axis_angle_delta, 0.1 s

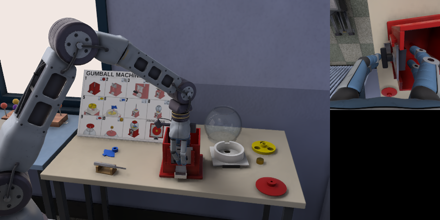R 673 -420 103, -2 0 -100, 100 0 -2, 65, tips -1 -16 152, 18 64 147, -18 64 147, -18 -25 147. Base. Camera -302 -575 728, 89 19 -41, 20 -98 -1

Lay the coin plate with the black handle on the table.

position: 0.0 0.0 0.1; gripper: 6.2; thumb: 0.0 0.0 0.0; index: 0.0 -0.6 0.0; middle: 0.0 -0.6 0.1; ring: 0.0 0.5 0.0
